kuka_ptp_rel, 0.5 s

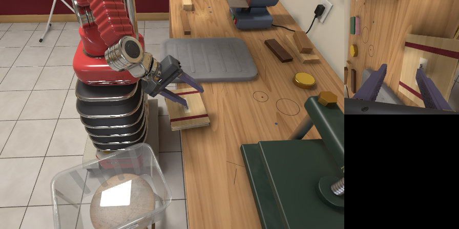R joints -24 22 112 62 52 -27, 453 394 932, -10 71 -70, 9 -69 -71, 66. Camera 968 302 1470, -63 3 -78, 5 100 1

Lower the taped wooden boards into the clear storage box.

PTP_REL {A1 14.16, A2 6.48, A3 4.45, A4 12.45, A5 17.11, A6 -23.39}
